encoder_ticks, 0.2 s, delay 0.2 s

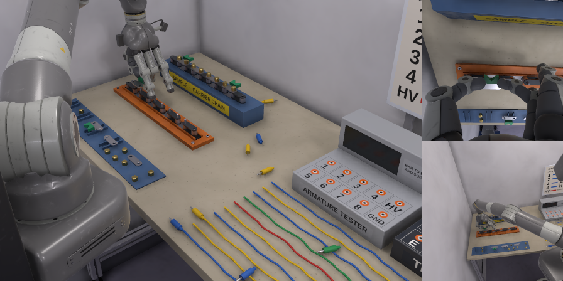R joints -46 68 -32 48 6 84 103, 677 406 864, 0 -3 -100, -25 -97 3, 22, tips 0 -26 158, 30 99 175, 0 19 161, -30 97 176. Torso joints 748. Camera -289 -621 1557, 65 52 -55, 61 -79 -3
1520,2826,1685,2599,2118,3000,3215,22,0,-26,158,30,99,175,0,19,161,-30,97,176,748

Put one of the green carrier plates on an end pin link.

1527,2843,1686,2582,2118,3005,3220,7,0,-20,155,30,99,175,0,9,156,-30,97,176,748
